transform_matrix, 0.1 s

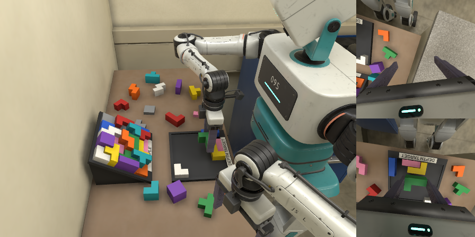R 299 -65 77, 0 0 -100, 10 99 0, 71. L 329 282 138, 0 0 -100, -34 94 0, 128. Base. Camera 526 560 778, -13 -73 -67, -99 17 1
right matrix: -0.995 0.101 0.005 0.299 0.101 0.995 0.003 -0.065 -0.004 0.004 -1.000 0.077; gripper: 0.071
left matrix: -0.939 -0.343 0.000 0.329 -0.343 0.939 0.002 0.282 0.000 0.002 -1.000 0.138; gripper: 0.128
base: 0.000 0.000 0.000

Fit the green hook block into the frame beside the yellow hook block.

right matrix: -0.995 0.101 0.004 0.299 0.101 0.995 0.003 -0.065 -0.004 0.003 -1.000 0.061; gripper: 0.062
left matrix: -0.939 -0.343 -0.001 0.329 -0.343 0.939 0.002 0.282 0.000 0.002 -1.000 0.138
